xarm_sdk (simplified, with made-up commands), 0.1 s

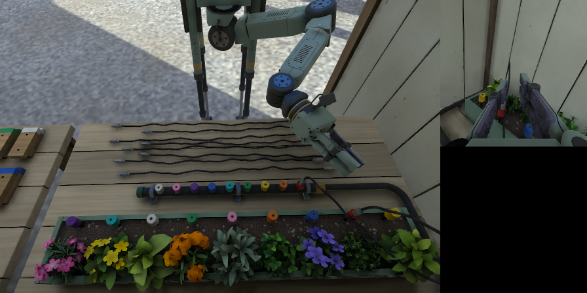R 887 258 289, 87 49 -5, 49 -85 21, 24. Base. Camera 1123 -18 716, -56 -1 -83, 1 100 -2
arm.set_servo_cartesian([886.7, 258.0, 288.9, 103.0, -77.5, 106.6])
arm.set_gripper_position(167)
base.move(0.0, 0.0, 0.0)

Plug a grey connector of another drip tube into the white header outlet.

arm.set_servo_cartesian([876.1, 221.1, 336.6, 111.6, -64.6, 96.4])
base.move(0.0, 0.2, 0.0)
